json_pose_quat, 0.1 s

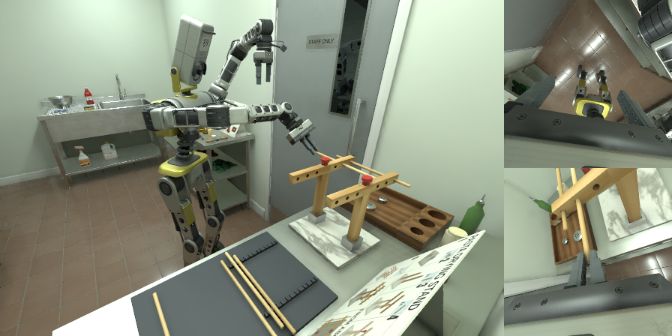R 666 -7 250, 71 -11 -70, -52 -74 -42, 9. L 380 136 501, 0 0 -100, 0 -100 0, 110. Base. Camera 783 -926 602, -36 83 -44, 92 40 0
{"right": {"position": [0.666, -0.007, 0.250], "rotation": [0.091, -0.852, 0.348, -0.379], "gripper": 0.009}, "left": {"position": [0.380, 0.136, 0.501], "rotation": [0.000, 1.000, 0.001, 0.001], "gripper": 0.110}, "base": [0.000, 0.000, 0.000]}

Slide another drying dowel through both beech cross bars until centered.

{"right": {"position": [0.680, -0.016, 0.251], "rotation": [0.092, -0.852, 0.348, -0.381], "gripper": 0.000}}
